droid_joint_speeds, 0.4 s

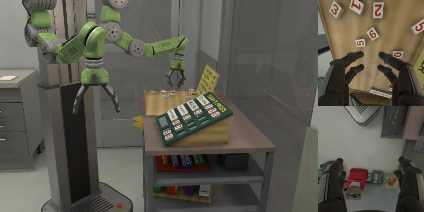R joints 4 -15 75 53 120 148 63, 494 -229 210, 0 0 -100, 61 80 0, 126, tips 18 -74 147, 18 74 147, -18 74 147, -18 -74 147. L joints 74 -13 58 54 129 137 -75, 189 559 98, -4 -14 -99, 64 76 -13, 34, tips 18 25 146, 18 -25 146, -18 -25 146, -18 25 147. Torso joints 847. Base. Camera 1356 -819 565, -65 69 -32, 73 69 1

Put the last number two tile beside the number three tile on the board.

[0.00, 0.00, 0.00, 0.00, 0.00, 0.00, 0.00, 0.00, 0.000, 0.000, 0.000, 0.000, 0.000, 0.000, 0.000, 0.000, 0.000, 0.000, 0.000, 0.000, 0.37, 0.29, -0.39, 0.00, 0.27, -0.68, 0.02, 0.73, 0.000, 0.000, 0.000, 0.000, 0.000, 0.000, 0.000, 0.000, 0.000, 0.000, 0.000, 0.000, 0.000, 0.000, 0.000, 0.000]
